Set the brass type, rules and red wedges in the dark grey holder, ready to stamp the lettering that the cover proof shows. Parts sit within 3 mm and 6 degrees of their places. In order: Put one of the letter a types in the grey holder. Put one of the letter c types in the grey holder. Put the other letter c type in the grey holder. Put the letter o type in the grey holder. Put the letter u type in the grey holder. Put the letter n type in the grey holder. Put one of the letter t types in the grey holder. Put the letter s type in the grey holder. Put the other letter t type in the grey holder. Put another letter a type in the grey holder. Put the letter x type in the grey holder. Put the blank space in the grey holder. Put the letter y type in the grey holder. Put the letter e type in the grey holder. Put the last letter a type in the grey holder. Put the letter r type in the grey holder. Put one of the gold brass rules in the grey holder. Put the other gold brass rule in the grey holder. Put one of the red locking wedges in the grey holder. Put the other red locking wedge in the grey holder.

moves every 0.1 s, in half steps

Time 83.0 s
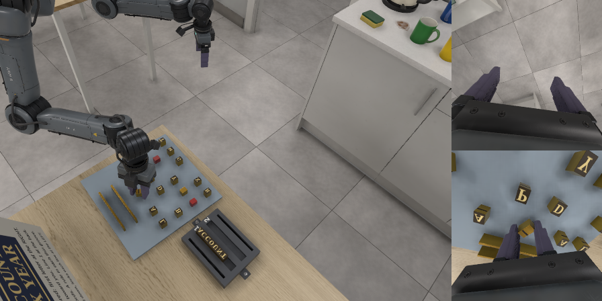C554 R450731370495599488594500467029e372688409 L491720523500600500478500597094e403676541

R500502500500538500500
R498504501500536500500
R498504501501534498500
R500506500500528500500
R500506500500518500513
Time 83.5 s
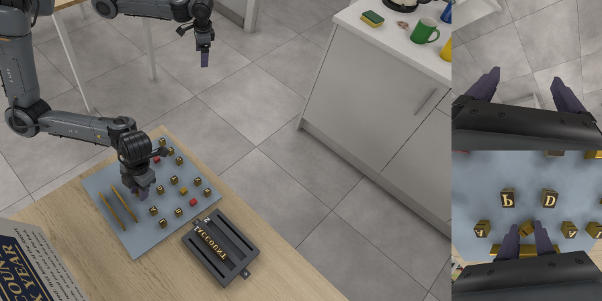C554 R449732370492599490578500438029e373687405 L491720523500600500478500597094e403676541

R500504500
hold
hold
hold
hold
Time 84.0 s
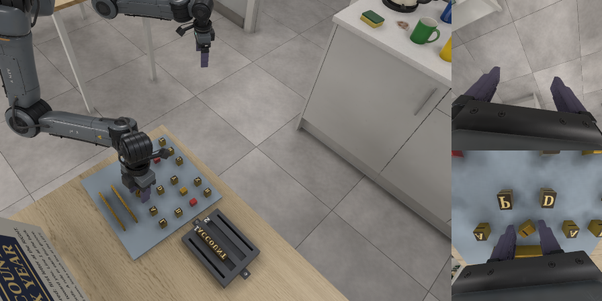C554 R449732370492599490576500435042e374687405 L491720523500600500478500597094e403676541

R500498500
R500486500
R500472500
R500464500
R501464498
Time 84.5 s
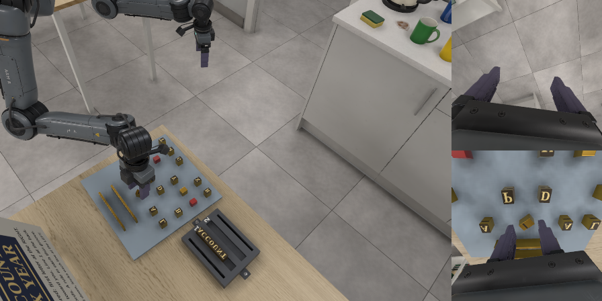C554 R450726370492599490576500435042e373686402 L491720523500600500478500597094e403676541

R500478500
hold
hold
R500500500
R500500500500500500486
R501500498494494500500
